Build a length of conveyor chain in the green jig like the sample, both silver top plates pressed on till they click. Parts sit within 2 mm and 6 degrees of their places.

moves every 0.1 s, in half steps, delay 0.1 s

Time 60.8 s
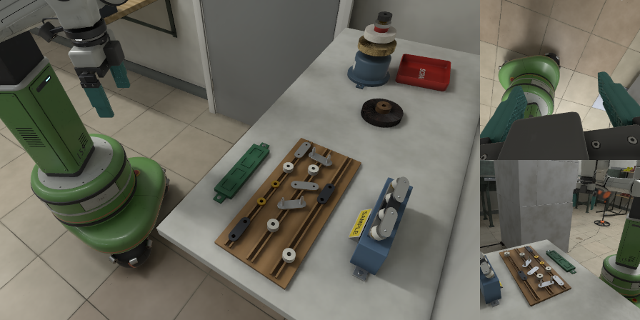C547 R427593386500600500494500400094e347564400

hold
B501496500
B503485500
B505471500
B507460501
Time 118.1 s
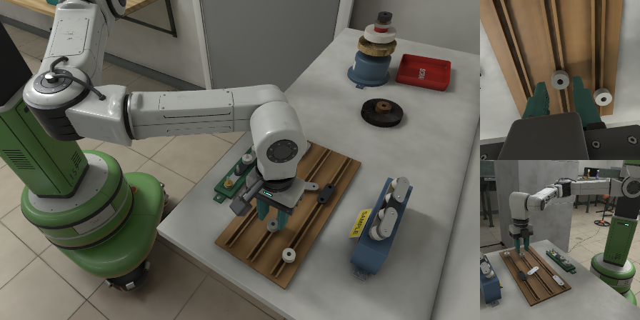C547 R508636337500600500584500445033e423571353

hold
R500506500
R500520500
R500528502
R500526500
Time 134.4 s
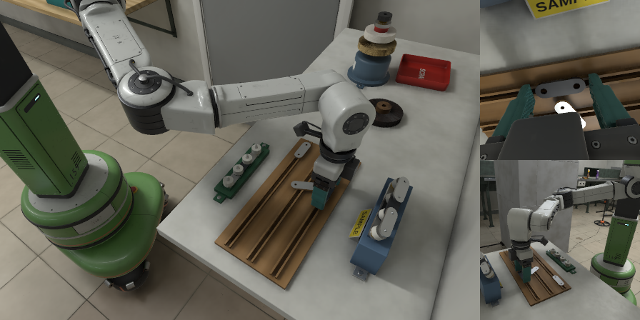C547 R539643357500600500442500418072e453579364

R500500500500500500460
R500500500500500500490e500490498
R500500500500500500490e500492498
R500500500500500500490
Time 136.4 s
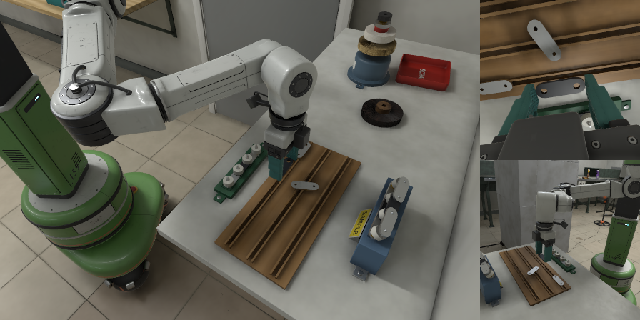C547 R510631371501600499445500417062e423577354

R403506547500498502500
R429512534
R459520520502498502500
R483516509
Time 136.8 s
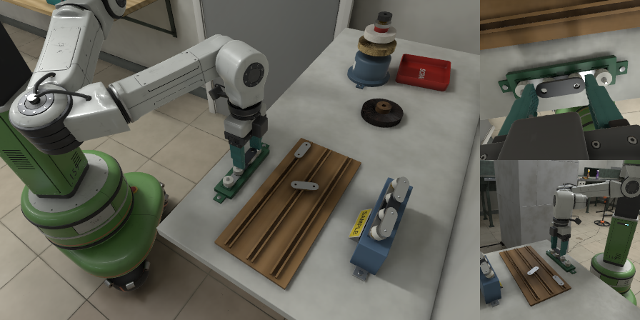C547 R493633379500600499446499416062e411581354

R495506505
hold
hold
R500504500
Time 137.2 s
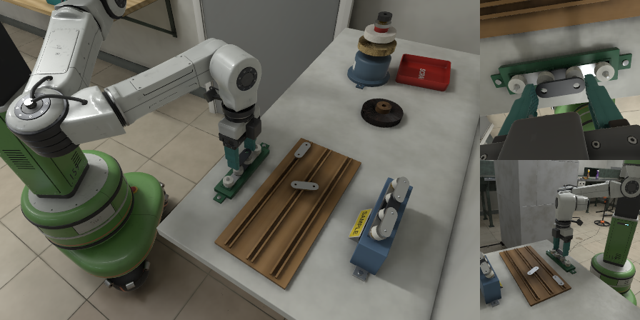C547 R492634380500600500447500415062e410581354

R500508500
R500512500
R500514500498500498500
R500514500
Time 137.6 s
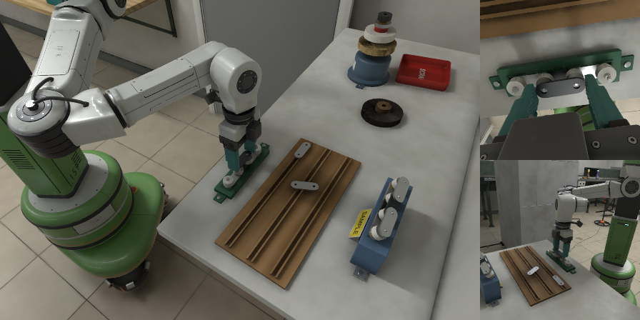C547 R492637380500600500447500415062e410583354

R498512500
hold
R500502500
hold
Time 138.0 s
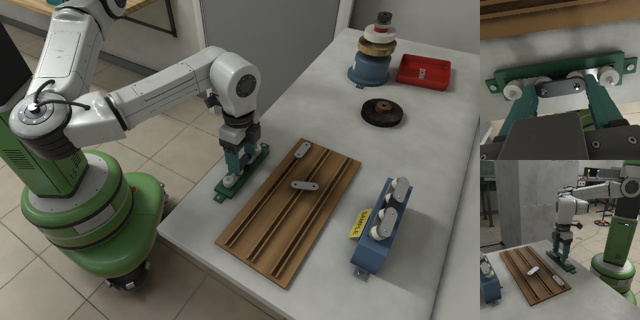C547 R492638380500600499447500415062e410584354

hold
hold
R500500500500500500510
R500500500500500500508
hold
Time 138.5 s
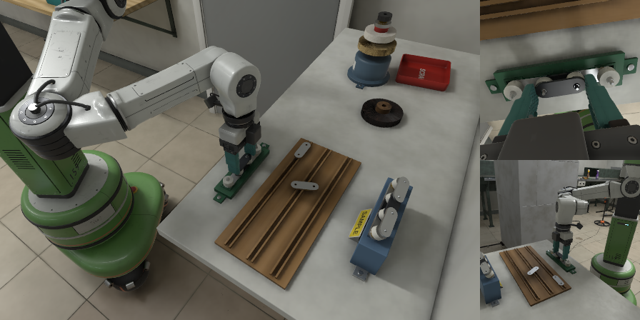C547 R492638380500600499447500415066e410584354

hold
hold
hold
hold
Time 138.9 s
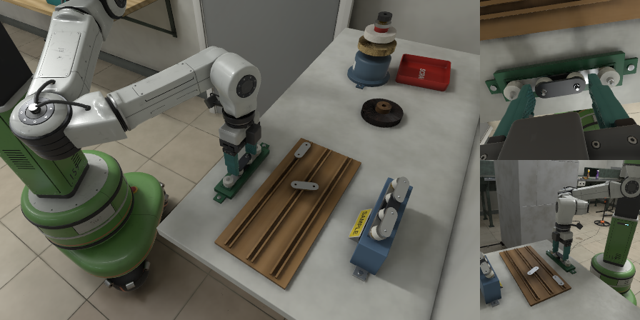C547 R492638380500600499447500415070e410584354

hold
R500484500
R504468499e505476493
R524466489500496500500
R550474476500488500500
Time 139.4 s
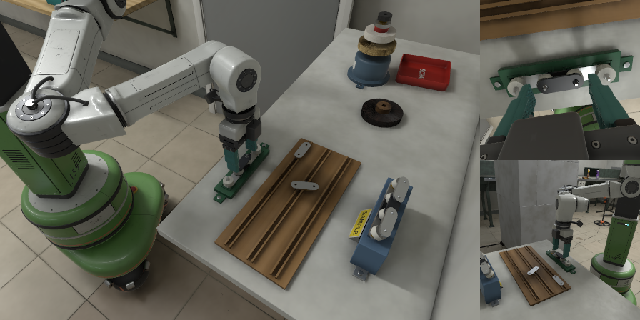C547 R494634379500600499447500415070e412580354

R579486464500476500500
R596494457500466500500
R603498451500462500500e587476507
R603500451500462500500e590476513
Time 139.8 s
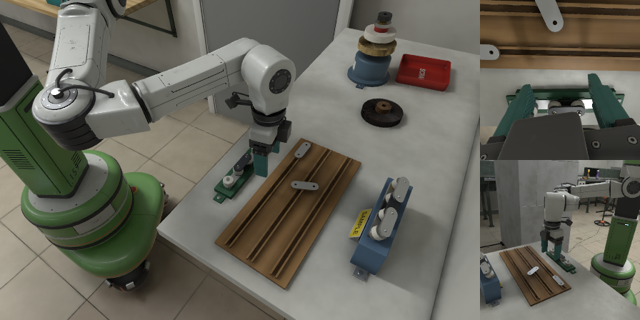C547 R512632370500600500467500406070e428576354

R592504458500468500500e581484517
R575512465500478498500e565496518
R545520479500488498500
R517528493
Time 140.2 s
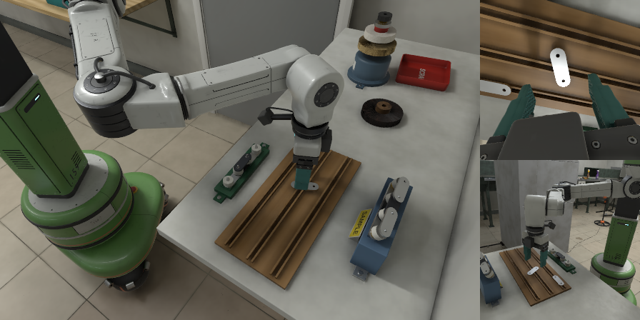C547 R528634363500600501483501401070e442575358

R502520500
hold
R500500500
hold
hold
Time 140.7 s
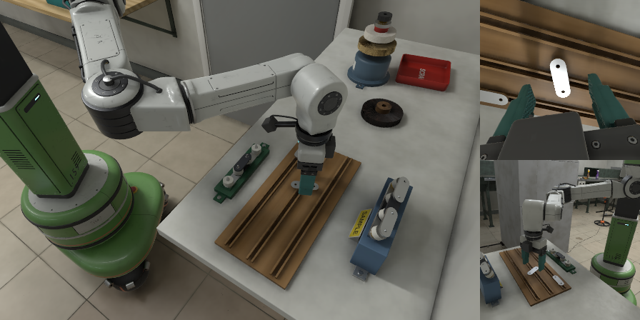C547 R528637363500600500484500401070e442576358

R500512498500500500460
R500526498
R498530500
R498524500
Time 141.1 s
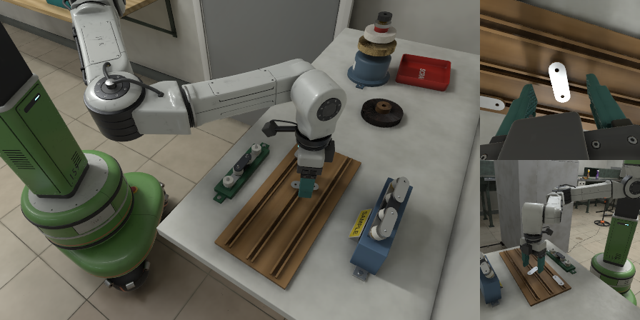C547 R528640363500600500484500401062e442578359

R500512500
R500504500
hold
hold
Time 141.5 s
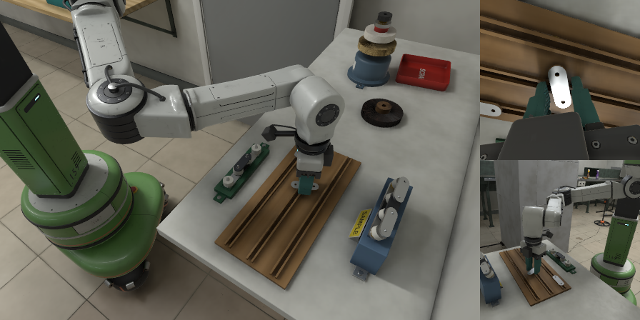C547 R528643363500600500484500401030e442580359

hold
R500500500500500500470
hold
hold
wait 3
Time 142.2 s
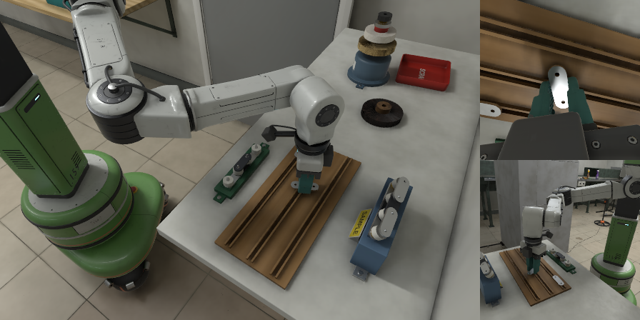C547 R528643363500600500484500401021e442580359

hold
hold
R500480500
R498460502
R491448508500492500500e494468491
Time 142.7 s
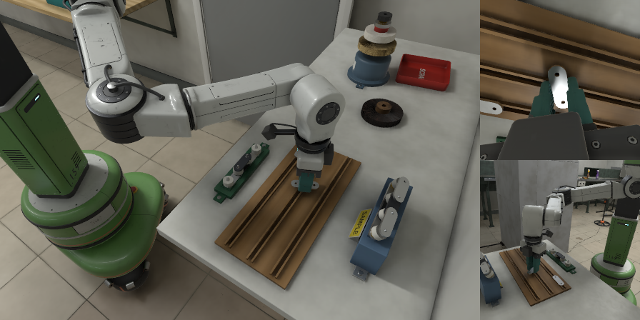C547 R528640363500600500484500401021e442579359

R482450514500480500500e486468489
R465462529500460500500e469476486
R449478543500440500500e454488484
R439492551500430502500e455494486
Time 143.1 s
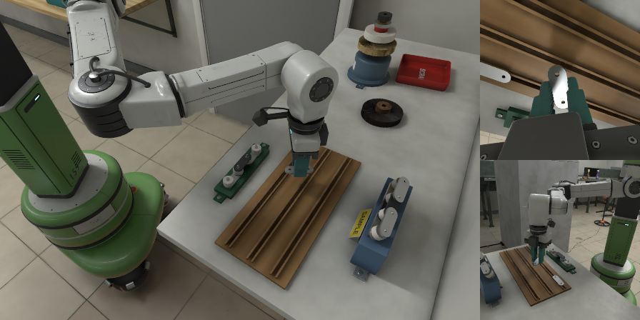C547 R521631369501600500511500401021e436573356

R439498551500430502500e455496488
R439500553500430500500e455498490
R439500553500428500500e458498492
R439502553500430502500e458496492
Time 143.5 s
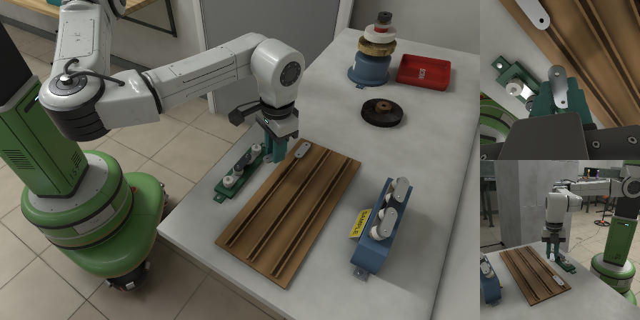C547 R508631380501600500559499419021e426573353

R441504550502436502500e462500495
R453512540502458502500e471506498
R468518527500480500500e482508500
R486514513500492500500
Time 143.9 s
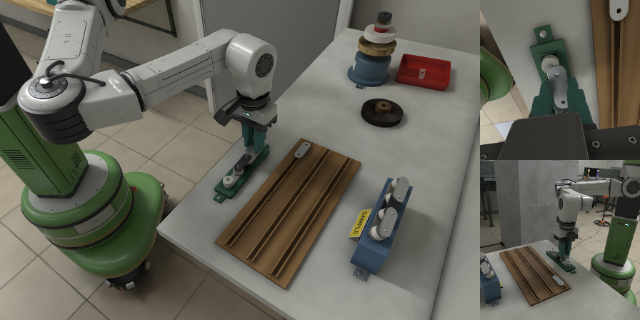C547 R498634388500600500581500442021e420573353

hold
hold
hold
R500504500500502500500
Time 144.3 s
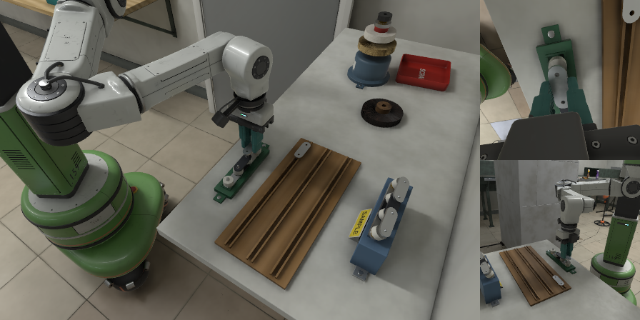C547 R498634388500600500582500443021e419573353

R500510500
R500514500
R500514498
hold
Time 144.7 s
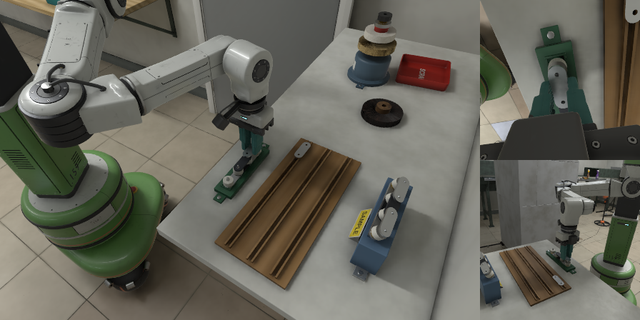C547 R498637388500600500582500443021e419575353

R500502500
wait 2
R500506500
R500512500
R500516500
R500522500
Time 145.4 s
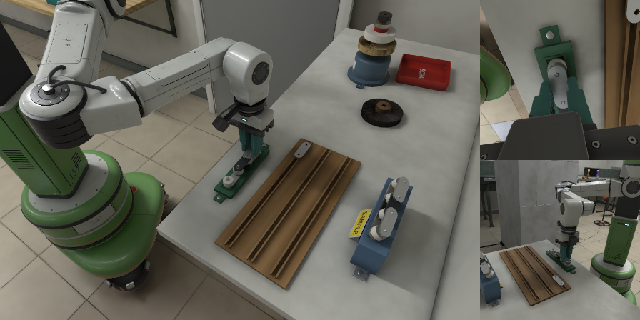C547 R498637388500600500582500443021e419576353

R500528500
R500530500
hold
hold
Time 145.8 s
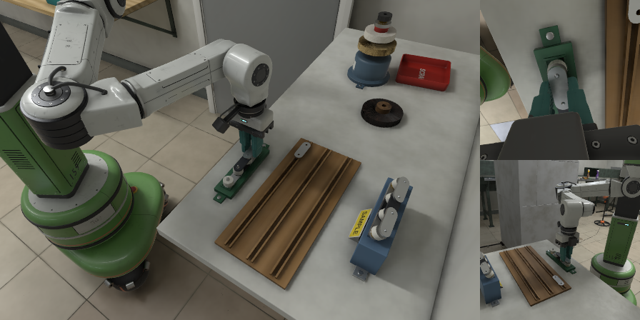C547 R498638388500600500582500443021e419576353

hold
R500514500
R500504500
R500500500
R500496500
R500494500
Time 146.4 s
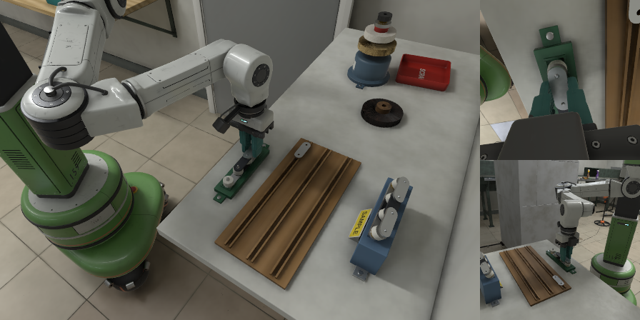C547 R498638388500600501582500443021e419576353

hold
hold
hold
R500502500
R500504500
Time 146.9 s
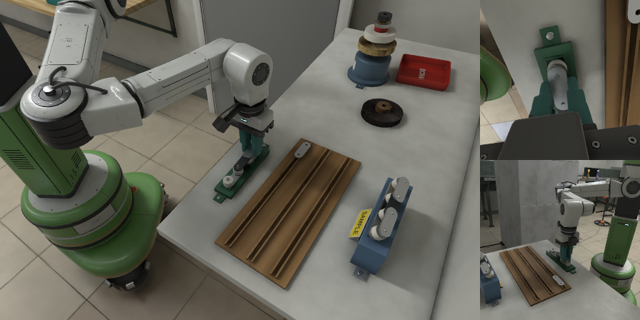C547 R498638388500600501582500443021e419576353

R500504500
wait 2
R500502500500500500510
R500502500500500500509
hold
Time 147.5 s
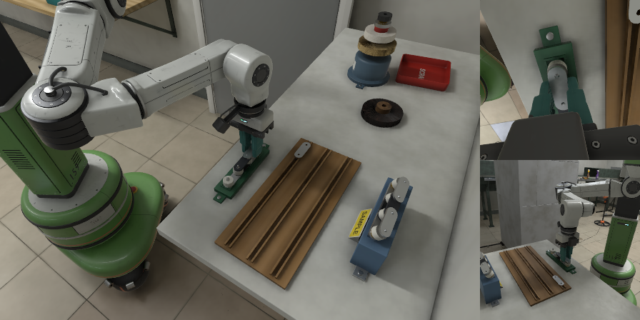C547 R498638388500600501582500443024e419576353

hold
hold
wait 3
R500484500
R502472500
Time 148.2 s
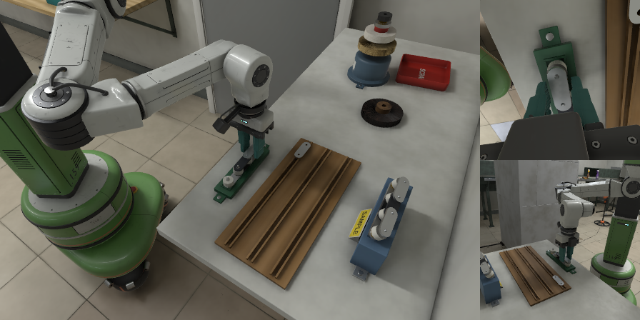C547 R498637388500600501582500443030e419576353

R519468502
R542474506
R569484509
R590492511e589486515
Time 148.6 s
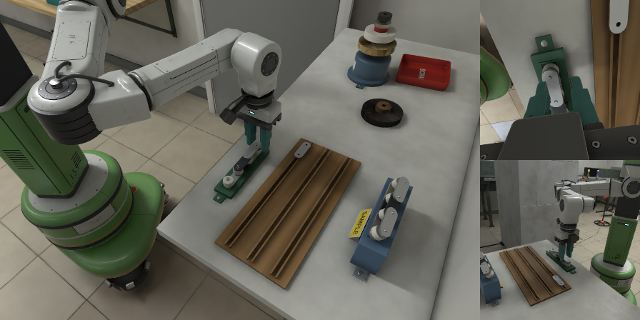C547 R506632389500600501582500443030e428573354

R602498513500502500500
R600500513
R585506510
R565512508
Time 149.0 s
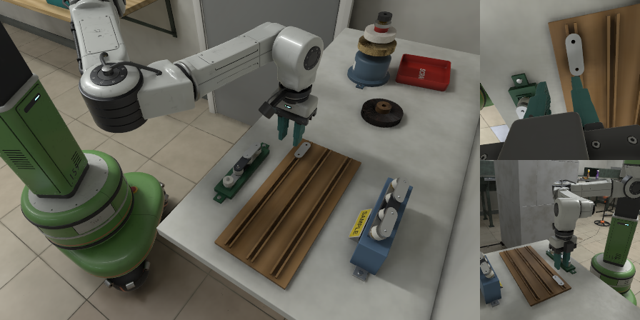C547 R526632392499600501581501442030e447572359

R538520505
R515524501498500498500
R502518500
hold
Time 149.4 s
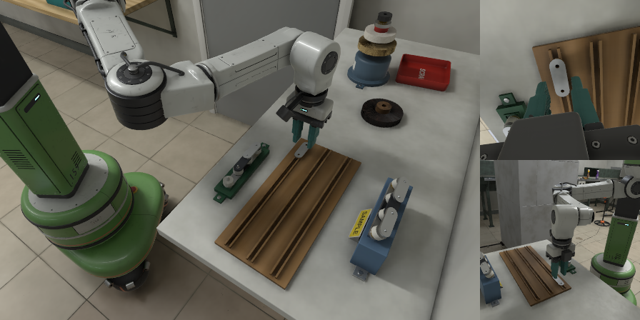C547 R531637393500600500581500442030e451575362

hold
hold
hold
R498512500
R498526498
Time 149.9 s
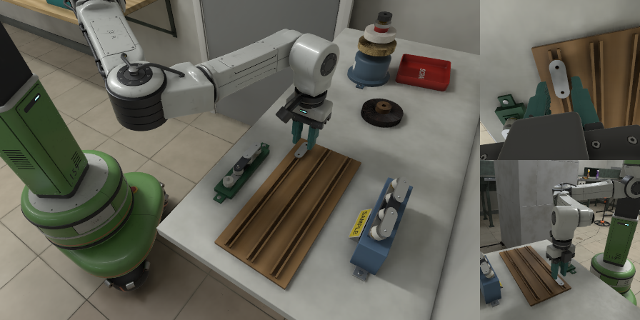C547 R531637393500600500581500442030e451575362

R498530498e496510501
R500522500
R500512500
hold
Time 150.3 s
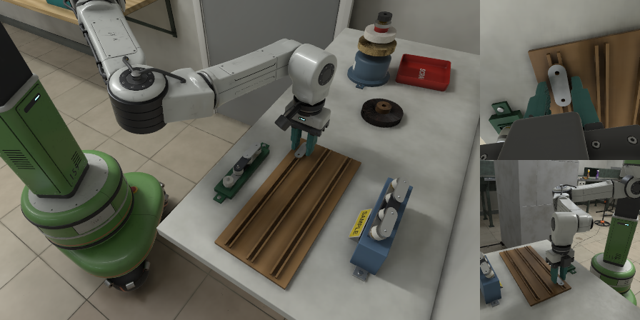C547 R531643392500600500581500442030e450577362

R500500500
hold
hold
R498500500500500500470
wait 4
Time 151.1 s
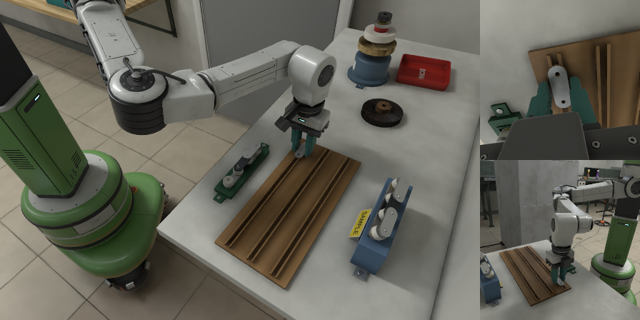C547 R531643392500600500581500442022e450577362

hold
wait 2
R500482500
R500462500
R493450497
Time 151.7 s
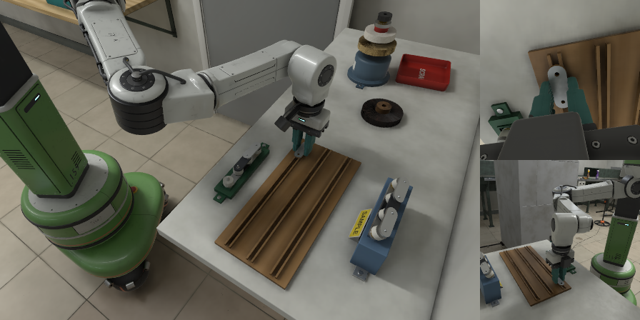C547 R531640393500600500581500442021e450576362

R482450491
R453460479
R426476464500498500500e422486468
R408490455e402490466
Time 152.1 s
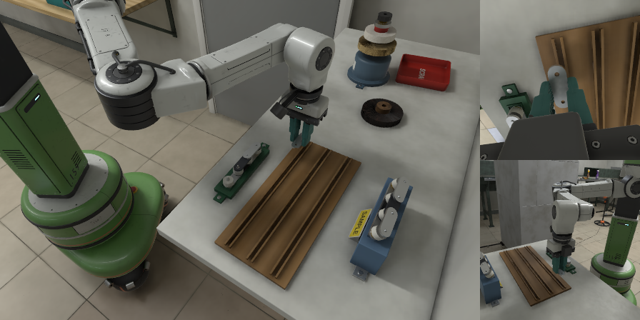C547 R526632390500600499581499442021e446572359

R399498452e395494472
R397500453500498502500e392498478
R399500452e393500486
R401502454500498502500e393498492
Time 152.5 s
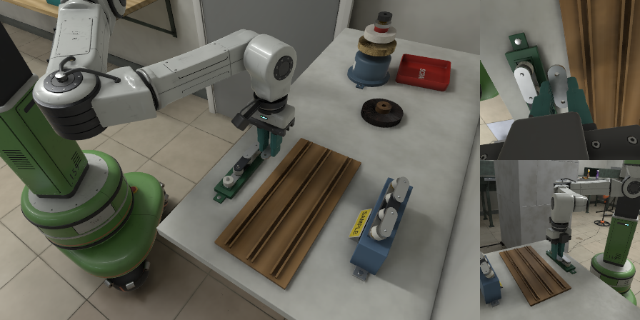C547 R503631379501600500582499443021e418571352

R410506456e402498499
R435512470
R462516483
R484512493
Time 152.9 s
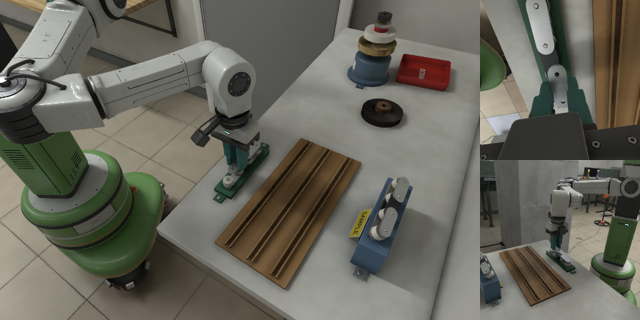C547 R487633371500600500583500444021e403572352

hold
hold
hold
R500506500498498500500
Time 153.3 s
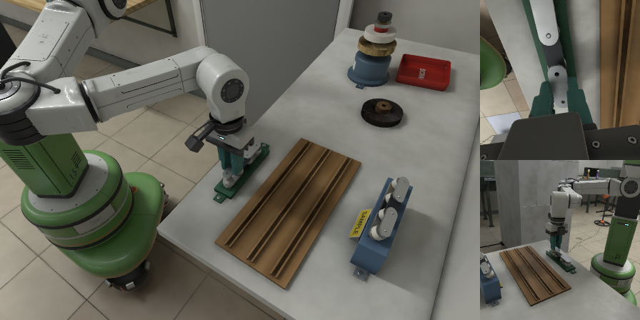C547 R486634371500600500583500444021e402572352

R500512500496498503500
R500516502
R500514500
hold
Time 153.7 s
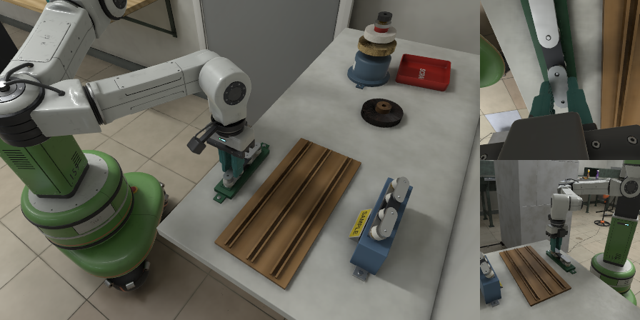C547 R486637371499600498583500445021e403574352

hold
R500508500
R500514500
R500518500
R500524500
R498528500
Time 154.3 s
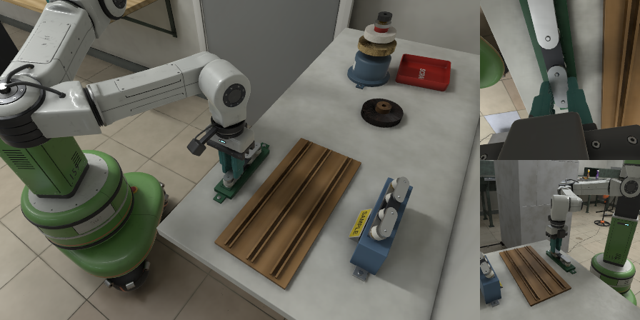C547 R486637371499600498583500445021e403574353

R500530500
hold
hold
hold
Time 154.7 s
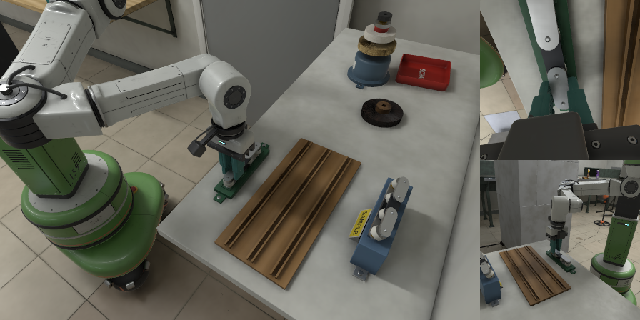C547 R486638371499600498583500445021e403575353

R500514500
R500506500
R500500500
R500496500
hold
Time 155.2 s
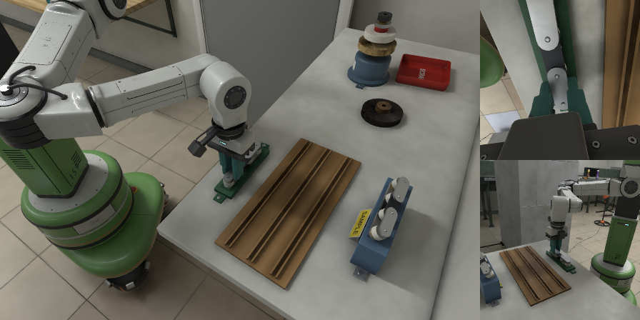C547 R486638371499600498583500444021e403575353

hold
hold
hold
hold
